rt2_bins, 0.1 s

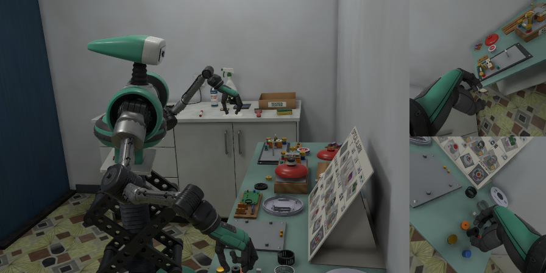R 336 -715 41, -1 0 -100, 100 2 -1, 28, tips 15 26 124, 24 68 125, 6 68 125, -10 40 66, -22 39 60. L 431 365 192, 0 1 -100, -100 9 0, 30, tips 15 -24 125, 24 -69 126, 6 -69 125, -10 -41 66, -21 -39 59. Base. Camera 275 -1633 648, 1 96 -28, 100 -3 -7

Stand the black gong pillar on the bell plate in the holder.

0 128 128 126 128 128 128 183 128 128 128 128 128 128 128 128 128 128 128 128 128 128 128 128 128 128 128 128 128 175 128 128 128 128 128 128 128 128 128 128 128 128 128 128 128 128 128 128
